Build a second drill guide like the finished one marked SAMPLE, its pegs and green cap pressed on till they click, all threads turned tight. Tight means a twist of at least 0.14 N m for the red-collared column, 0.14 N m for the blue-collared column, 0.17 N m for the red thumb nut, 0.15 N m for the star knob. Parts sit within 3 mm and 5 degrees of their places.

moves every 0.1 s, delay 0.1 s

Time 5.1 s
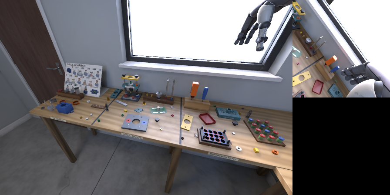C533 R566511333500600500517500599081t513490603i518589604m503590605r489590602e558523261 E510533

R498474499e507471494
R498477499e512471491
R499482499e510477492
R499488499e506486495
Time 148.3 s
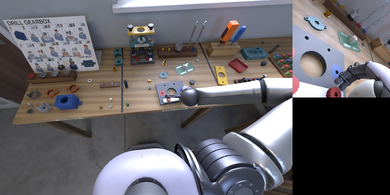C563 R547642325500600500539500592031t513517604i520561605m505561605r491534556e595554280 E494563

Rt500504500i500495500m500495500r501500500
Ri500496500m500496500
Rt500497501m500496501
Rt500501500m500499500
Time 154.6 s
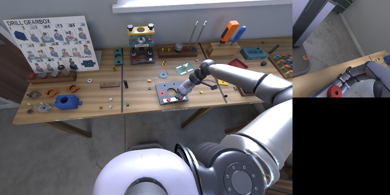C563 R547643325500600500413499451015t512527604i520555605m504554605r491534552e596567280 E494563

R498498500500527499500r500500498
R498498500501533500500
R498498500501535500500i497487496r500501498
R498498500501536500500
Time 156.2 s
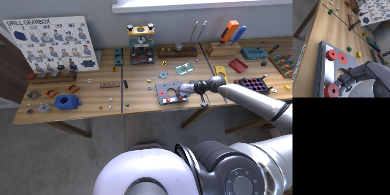C563 R547643325500600500412500547010t510529603i519554605m505549603r491536547e605572258 E494563

Ri497483494m500500501
Rt510523489m500499500
Rt507518492i497487495
R498498498t502506498i499495499m500499499
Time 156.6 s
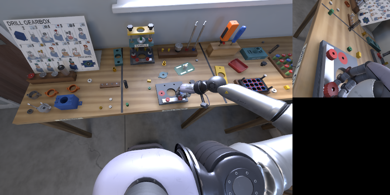C563 R547643325500600500412500547007t512530603i520556605m504544601r491536547e605572258 E494563

Rt500499500i501500500m500501500
Rt500498500i501502500m500503500
Rt500497500i500503500m500504501
Rt501496500i500504500m500505501
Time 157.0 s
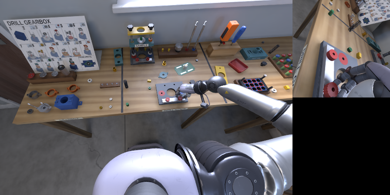C563 R547642325500600500412500547010t511528603i521558606m504543600r491536547e605572258 E494563

Rt501488501i500507500m500513504r500499504
Rt501490501i499504500m501515504
Ri499501500m501514504r500499504
Rm501507502r500499504
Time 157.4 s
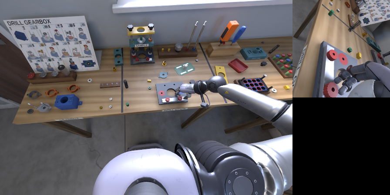C563 R547642325500600500412500547028t512519604i521564606m505555603r491535550e605572258 E494563

Rr500499504
hold
R499499500500498500500r500500502
R499499500500490500500
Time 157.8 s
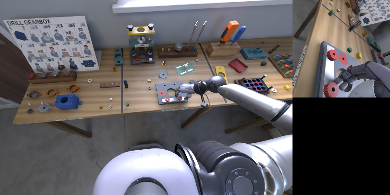C563 R547642325500600500412500547034t512516604i520563606m506562605r491534554e605572258 E494563

R499499499500479500500t501500500
R499500499500465500500
R499500500500454500500
R498499500500447500500
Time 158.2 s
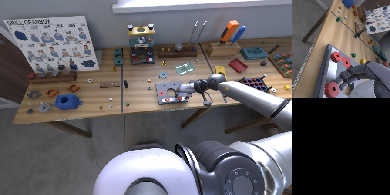C563 R547642325501600500405501530034t512516604i520563606m506562605r491534555e604570262 E494563

R498499501500445501500e482490545
R498499500500450501500
R498499500500459501500
R498499500500473500500
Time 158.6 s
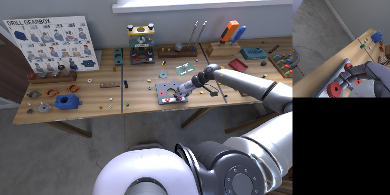C563 R547642325501600500404501473034t513516604i520563606m506562605r491534555e599567275 E494563

R499499499500485500500
hold
hold
hold
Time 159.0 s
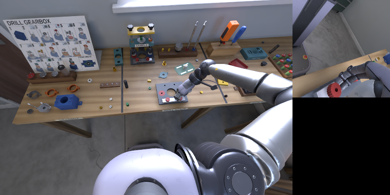C563 R547642325500600500413500451034t513516604i520563606m506562605r491534555e596566280 E494563

R499499500
hold
Rt500504500i500495500m500495500
Rt500512500i500487500m500488500
Ri500492500
Rt500501500i499498499m500498499
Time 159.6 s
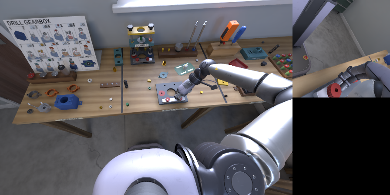C563 R547642325500600500413500451028t513520604i520560606m506559606r491534555e596566280 E494563

Rt501506497i498495497m499496496r500500499
Rt502516493i498489496m499491494r500500497
Rt503524489i498485495m499486493
Rt502519491i498485495
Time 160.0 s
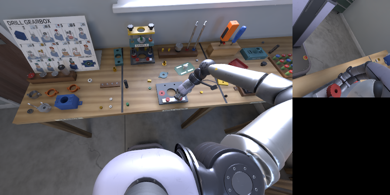C563 R547642324500600500413500451017t513528603i520559605m505558605r491534554e596566280 E494563

R500499500500502500500t502520491i498482494m500485494r500500498
R498500499500511500500t501519492r500500498
R496500498500522500500r500500498
R496500497500530500500i497483495m500485494r500500498
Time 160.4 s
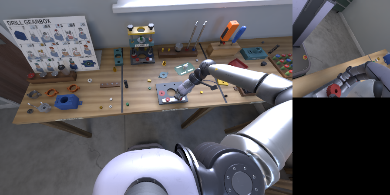C563 R547642324500600500411500453014t514530602i521557605m505557605r491534551e597566280 E494563

R496500498500535500500
R497500499500536500500t505522490i497487495r500501498
R497500500500537500500
R498500501500537501500t509524490i497489496r500501498
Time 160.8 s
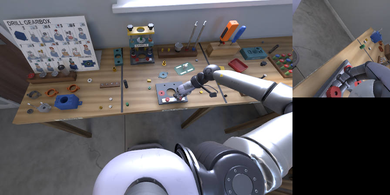C563 R546642324501600500401501486014t508528602i521554605m506555605r491534549e601567272 E494563

R498500501500537501500
R498501500500537501500t511523490i497488496m499489495r500501499
R498501500500535500500
R499503500500526500500t508520491i498487496m499487495
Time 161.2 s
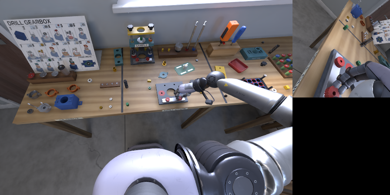C563 R546641324501600500403501526008t508532601i520552604m505552604r491535547e604570263 E494563

hold
Rt510521491i498488496
hold
R501503500
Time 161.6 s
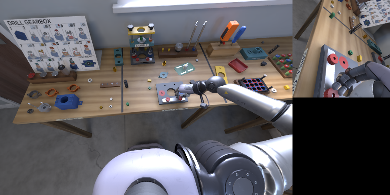C563 R546641324500600500411500546006t505531602i520549604m505551604r491536547e606572258 E494563

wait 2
Rt509513495i499496499m500494497r500500502
Rt508496501i500507501m500505500r500498505
Rt508484503i501515502m500513501r500498507
Rt508481503i501515501m500514501r500499505
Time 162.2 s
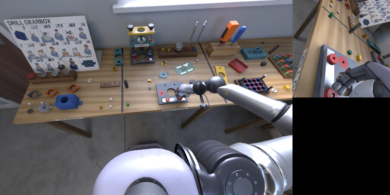C563 R546641324500600500411500547007t505532601i520550604m505552604r491535549e606572258 E494563

Rt508479503i500512501r500500504
Rt505487501i499504500m500504500r500500502
Rt501497500
Rt499502500i500499500
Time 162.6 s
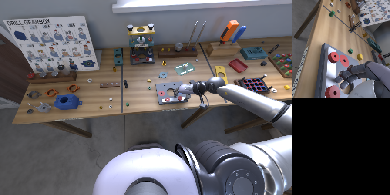C563 R546642324500600500412500547041t514511605i520566605m505565605r491534555e605572258 E494563

hold
Rt499502500
hold
Rt499501500
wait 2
R499499500500487500500
R499499499500472500500
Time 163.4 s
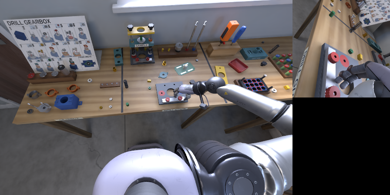C563 R546642324501600500411501546038t513514605i520565605m505565605r491534555e605572258 E494563

R499500500500454500500
R499500500500441500500e485486547
R498499501500433501500
R498499501500429501500
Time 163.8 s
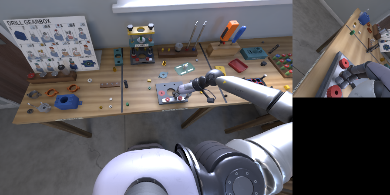C563 R546642324502600500400502499038t513514605i520565605m505565605r491534555e603568267 E494563

R497499500499428501500
R497499500499427501500
R498498500499427501500e465495546
R499499500499427500500
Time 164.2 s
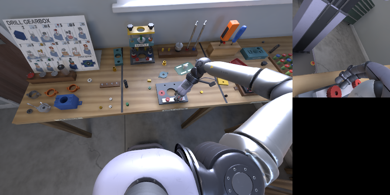C563 R546642324501600500430501428038t513514605i520565605m505565605r491534555e594564284 E494563

R499499499499428500500
R499500499500430500500
R499500499500437500500
R499500500500447500500
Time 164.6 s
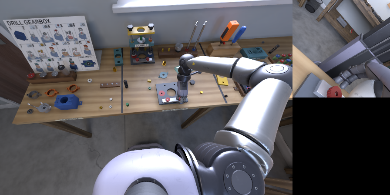C563 R546643323500600500501500400038t513514605i520565605m505565605r491534555e583563296 E494563

R499499500499465500500
hold
R499499499500493499500
R499500499
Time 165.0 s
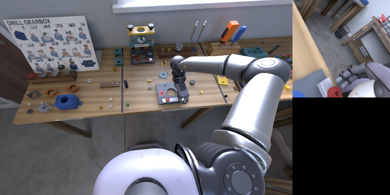C563 R546643324500600499539500408038t513514605i520565605m505565605r491534555e578562300 E494563

hold
hold
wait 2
Rt500508500i500491500m500492500
Rt500512500i500488500m500488500
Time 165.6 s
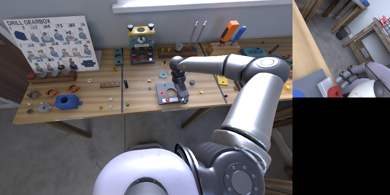C563 R546643324501600500540500408038t513514605i520565605m505565605r491534555e578562300 E494563

Rt500512500i500487500m500488500
Rt500507500i500494500m500495500
Rt500499500m500499500
Rt501510497i499493498m500495498r500500499
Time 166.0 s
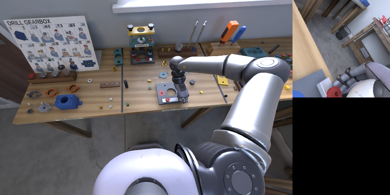C563 R546643324501600500539500408019t513523605i520555606m505555606r491534555e578562300 E494563

Rt502521492i498488496m499490496r500500497
Rt503528487i497483493m499486493
R499499500500504500500t503527488
R500499499500512501500t503527488i497480493m500486494r500500498
R500499499501520501500r500500498
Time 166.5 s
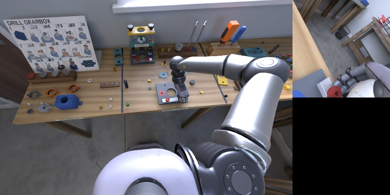C563 R546643324501600500538499407016t513526604i520555606m504553605r491534552e578562300 E494563

R500499499501524501500r500500498
R499499499500526500500
R499499499500527500500i497484494r500501498
R498499499500527500500
